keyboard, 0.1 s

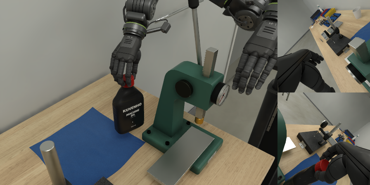R -25 389 583, -3 99 -12, -39 -12 -91, 29, tips 13 20 104, 19 59 105, 3 65 105, -10 61 102, -23 58 92. L 231 296 455, 0 100 0, 66 0 75, 81, tips 13 10 103, 18 -89 104, 3 -90 105, -11 -90 102, -24 -88 86. Camera 1513, 0 60 80, 100 0 0

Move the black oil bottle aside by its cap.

R> d2 f1 s16 q1 x15
